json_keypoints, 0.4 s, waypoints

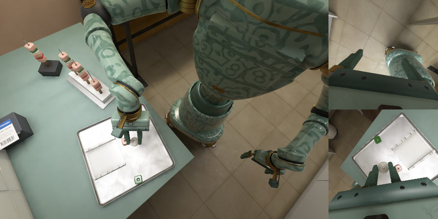R 548 -162 871, 37 24 -90, 55 -84 0, 29. L 305 323 674, 0 0 -100, 0 -100 0, 110. Base. Camera 606 -28 1413, -37 -19 -91, -54 84 5
{"right": {"points": [503.7, -190.7, 979.1, 534.3, -141.2, 871.3, 561.1, -182.4, 871.2]}, "left": {"points": [305.0, 322.7, 793.5, 304.9, 257.6, 673.6, 304.9, 387.6, 673.5]}, "base": [0.0, 0.0, 0.000]}

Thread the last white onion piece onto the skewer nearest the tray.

{"right": {"points": [454.6, -259.6, 1018.6, 496.7, -221.6, 910.5, 511.4, -264.1, 910.6]}, "left": {"points": [305.8, 322.6, 793.5, 305.7, 257.6, 673.5, 305.7, 387.6, 673.5]}}
